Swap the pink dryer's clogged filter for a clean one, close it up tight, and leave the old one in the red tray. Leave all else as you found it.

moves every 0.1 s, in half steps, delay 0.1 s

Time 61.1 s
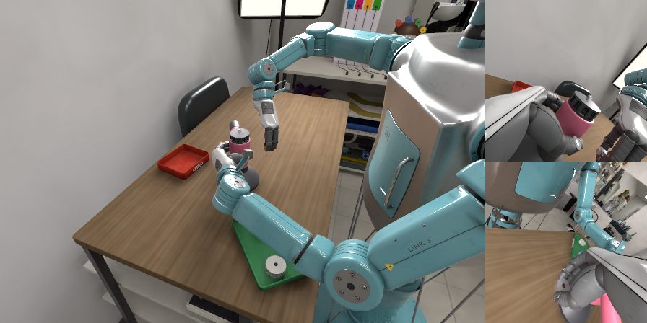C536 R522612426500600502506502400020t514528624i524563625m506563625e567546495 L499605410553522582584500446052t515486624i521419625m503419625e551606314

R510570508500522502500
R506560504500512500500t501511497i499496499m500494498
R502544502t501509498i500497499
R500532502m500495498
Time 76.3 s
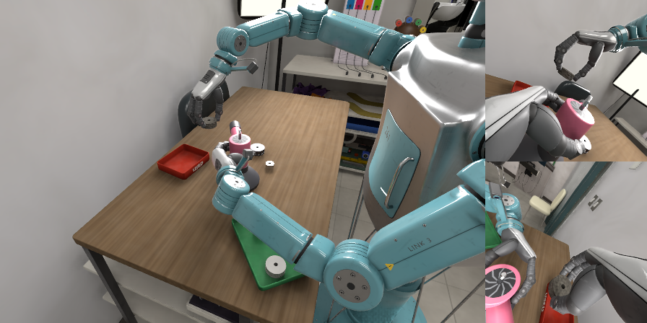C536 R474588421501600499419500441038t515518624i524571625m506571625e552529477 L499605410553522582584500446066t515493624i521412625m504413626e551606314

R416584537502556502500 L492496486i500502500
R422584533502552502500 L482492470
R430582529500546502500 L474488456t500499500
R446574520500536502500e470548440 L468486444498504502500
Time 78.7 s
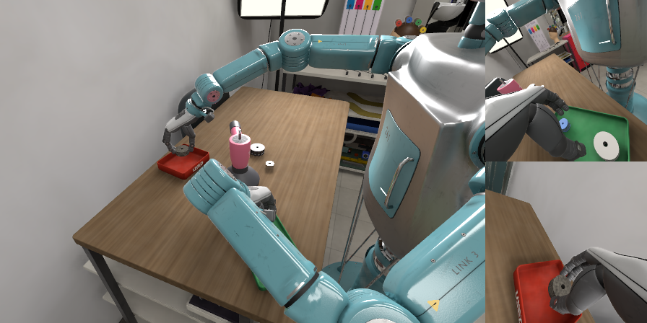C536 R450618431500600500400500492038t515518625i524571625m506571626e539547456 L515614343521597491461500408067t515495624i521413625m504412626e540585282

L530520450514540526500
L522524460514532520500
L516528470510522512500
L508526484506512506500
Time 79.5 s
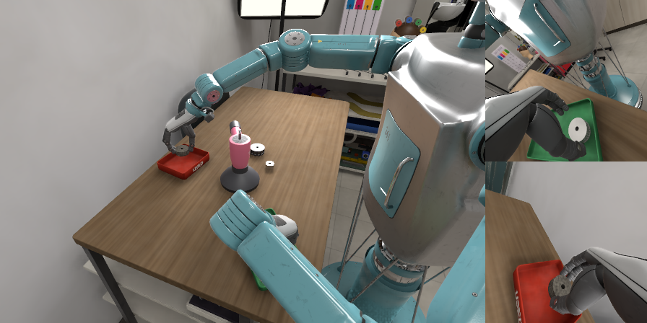C536 R450618431500600500400500492038t515518625i524571625m506571626e539547456 L520622333500600500436500424067t515495624i521413625m504412626e551586269

hold
R500506500 L500504500t500495500i500505500m500505500
R500516500 L500510498
R500528498 L500518498t500495500i500505500m500505500
R500536498 L500524498t500495500i500505500m500505500
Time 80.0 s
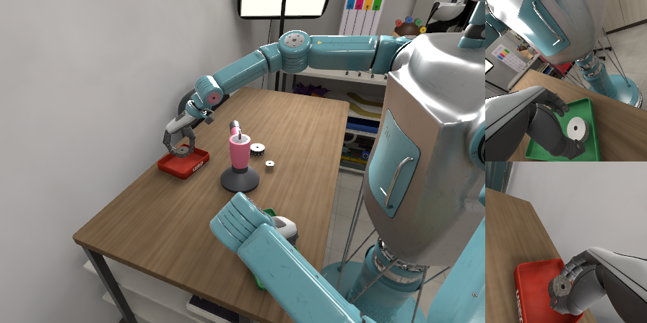C536 R450620431500600500400500492038t515518625i524571625m506571626e539548456 L520623332500600500436500423059t515491624i521417625m504416626e551587269

R500538500 L500526498t500496500i500505500m500505500
R500536500 L500524498t500496500i500505500m500506500
R500526500t500510498i500496499m500495498 L500516500t500496500i500505500m500506500
R500514500 L500508500t500496500i500505500m500506500
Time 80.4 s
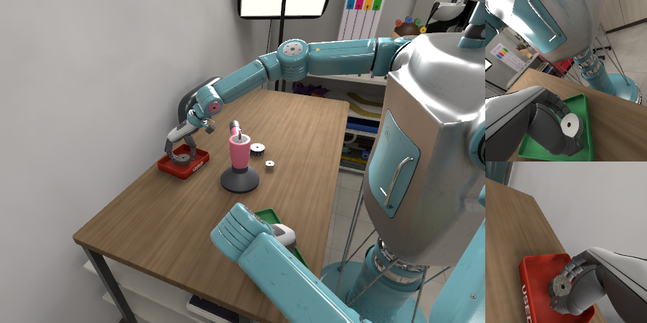C536 R450628430500600500400500492038t515518625i524571625m506571626e539553454 L520628332500600500436500423049t515486624i521422625m504422626e553588269

R500506500 Lt500496500i500505500m500506500
R500502500 Lt500496500i500505500m500506500
Lt500501500i500505500m500506500
Li500502500m500500499
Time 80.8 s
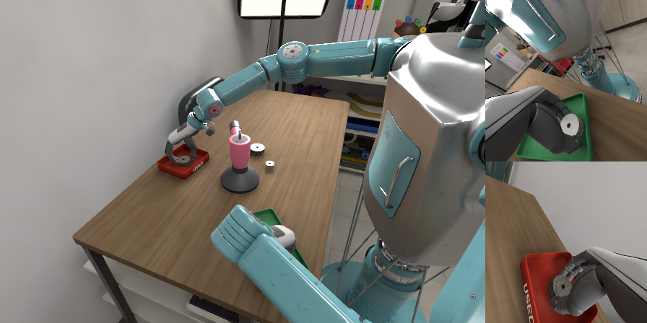C536 R450629431500600500400500492038t515518624i524571625m507571625e539555453 L520629332500600500436500423040t515483624i521428625m504428626e553588269

Lt500494500i500502500m500502499
L500498500t501487499i500504499m500502499
L500488500t501484498i500506499m500504499
L500478500i500507498m500505498
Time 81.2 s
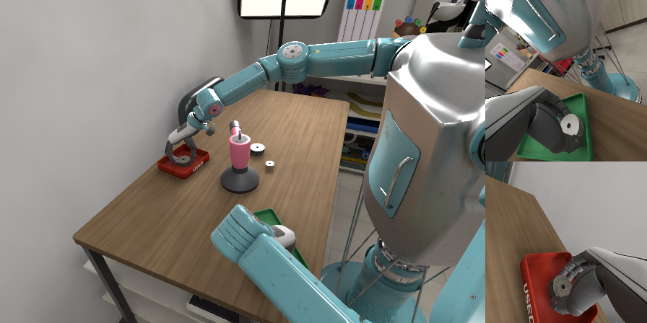C536 R450629431500600500400500492038t515518624i524571625m507571625e539555453 L520628332500600500436500423039t515482625i521429626m504429626e553588269

L500468500t500485497i500510498m500508498
L500464500
L498468500i500509498
L500476500
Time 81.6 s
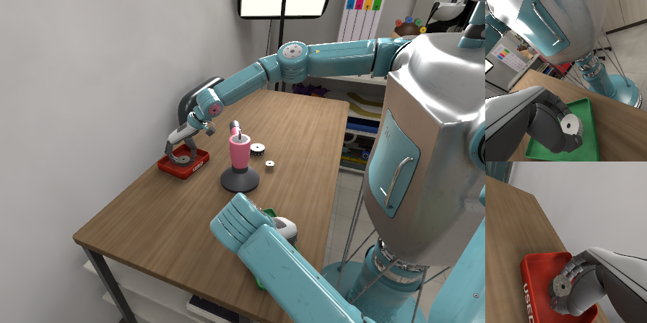C536 R450629431500600500400500492038t515518624i524571625m507571625e539555453 L520622332500600500436500423038t515482624i521430625m504429626e552586268

hold
L500496500
hold
hold
Rt501508499i499497499m500496499 L496494512
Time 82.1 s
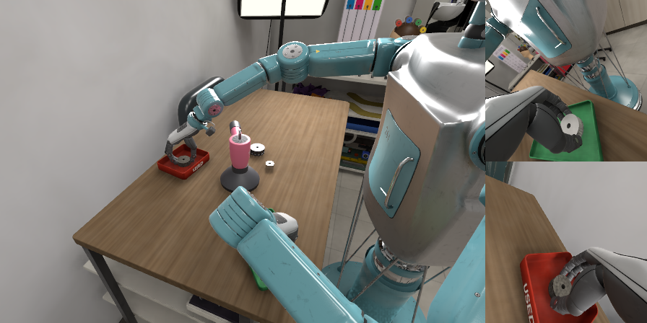C536 R450629431500600500400500492038t515518624i524571625m507571625e539555453 L520619332500600500436500423038t515482624i521430625m504430626e551585268

R500498500t500503500i500499500m500499500 L492484526500498500500
R500500500t500499500i500501500m500501500 L488470550500496500500
Rt500499500i500501500m500501500 L483456570500494502500
R500498500t500498500i500502500m500502500 L479444588500492502500
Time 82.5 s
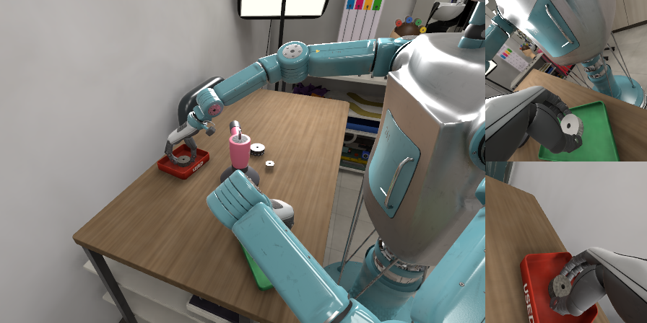C536 R450629431500600500400500492041t515516624i524572625m507572625e539555453 L518615340500600500437500422038t515482624i521430625m504430626e547586272

R498492500t500498500i500503500m500502500 L475436600500492500500
R500476502t500494500i500507500m500507500 L475432606500490500500
R502460502t500490500i500512500m500512500 L475430606500490500500
R508446510500494500500t500486500i500516500m500516500e506456530 L475430604502490500500
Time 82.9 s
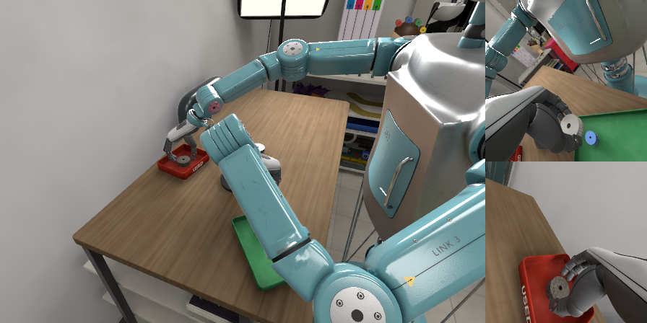C536 R450625431500600500400500492049t515513624i524577625m507577626e539553454 L513601361500600499443499418038t515482624i521430625m504430626e535582289

R518442522500486500500t500490500i500513500m500513500e514454548 L475432604502490500500
R536452544500472500500e531466574 L475436606502490502500e463442588
R552468560500460498500e545484592 L475438608500492502500e467416576
R565484576500450498500e557508598 L473444606500490502500e475410576
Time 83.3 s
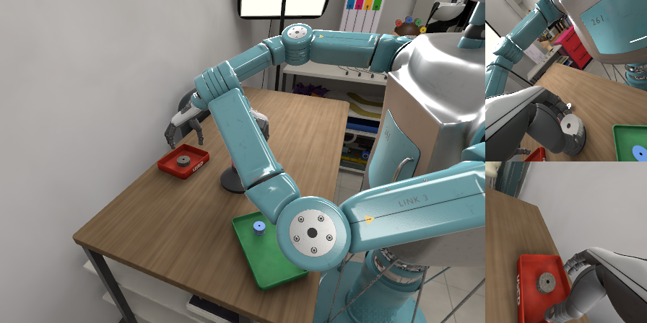C536 R456615437500600500403500477075t515501624i524591625m507592626e542544464 L507587384500600500448500414038t515482624i521430625m504430626e525572309

R573494583500442498500e565524596 L471450602502488502500e489424584
R581500587498440500500e565530584 L475462590502490500500
R585504587498440500500 L479472574502492500500
R589506581500440498500 L484482550e506460546
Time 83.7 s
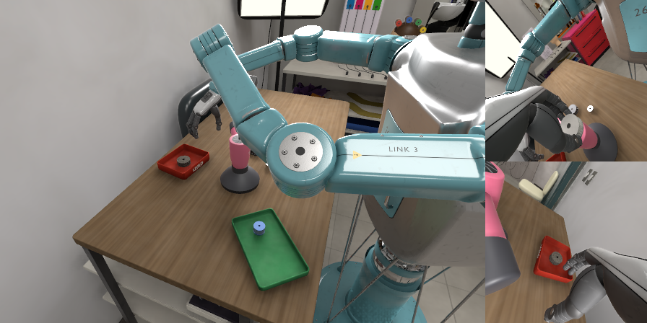C536 R471613455499600500420500440076t515501624i524592625m507592626e555547484 L502577404501600499454499411038t515482624i521430625m504430626e522555327

R595508571500438498500 L490490530502498502500e504470522
R602508553500440498500 L494496512
R608510533500442498500
R610512503500446498500
